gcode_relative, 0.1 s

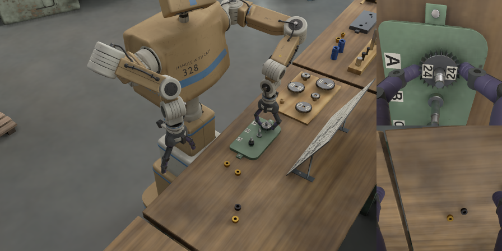R 315 -356 237, 0 0 -100, 0 100 0, 126, tips 0 -74 146, 0 74 147. L 336 157 37, 0 0 -100, 97 23 0, 44, tips 0 31 145, 0 -30 146. Base. Camera 1055 -968 1308, -54 49 -69, 71 70 -6

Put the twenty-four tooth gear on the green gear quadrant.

T2 G91 G1 X0.0 Y0.0 Z0.0 A0.0 B0.0 C0.0 S39.5
T2 M100 (thumb) 0.0 18.1 4.0
T2 M100 (index) 0.0 -26.1 7.0
